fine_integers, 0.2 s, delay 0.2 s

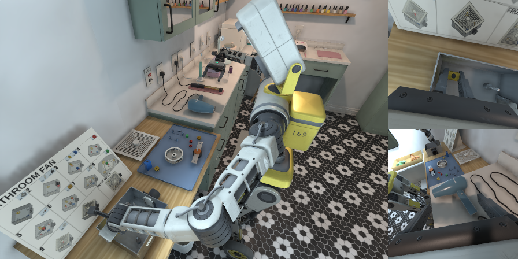R 442 -464 240, 14 81 -57, 98 -17 0, 110. L 498 535 48, 50 -3 -87, -7 -100 0, 23. Base. Camera 101 685 773, 29 -71 -64, -93 -38 0
44203,-46394,24034,-18078,-15156,-9397,11000,49846,53523,4816,30159,-1019,8065,2272,0,0,0

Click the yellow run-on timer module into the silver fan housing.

44180,-46424,24053,-18076,-15155,-9404,11000,49779,53425,5129,30169,-1030,8013,3272,-10,-6,3
